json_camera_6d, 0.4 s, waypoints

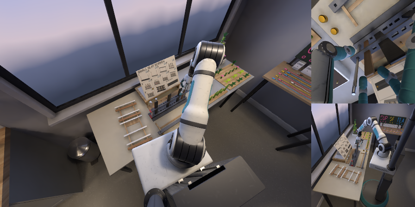R 285 -146 1043, 0 55 83, -54 -70 46, 59, tips 0 -37 146, 113 -37 129, 22 31 147, -22 31 147, -113 -37 129. Base. Camera 1015, 0 -55 -83
{"arm": {"position": [0.285, -0.146, 1.043], "rotation": [-0.839, 0.453, -0.301, -0.544, -0.699, 0.463], "gripper": 0.059, "thumb": [0.000, -0.037, 0.146], "index": [0.113, -0.037, 0.129], "middle": [0.022, 0.031, 0.147], "ring": [-0.022, 0.031, 0.147], "little": [-0.113, -0.037, 0.129]}, "base": [0.000, 0.000, 0.000]}

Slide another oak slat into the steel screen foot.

{"arm": {"position": [0.276, -0.158, 1.020], "rotation": [-0.853, 0.434, -0.289, -0.522, -0.711, 0.472], "gripper": 0.059, "thumb": [0.000, -0.037, 0.146], "index": [0.113, -0.037, 0.129], "middle": [0.022, 0.030, 0.147], "ring": [-0.022, 0.029, 0.147], "little": [-0.112, -0.036, 0.130]}, "base": [0.000, 0.000, 0.000]}
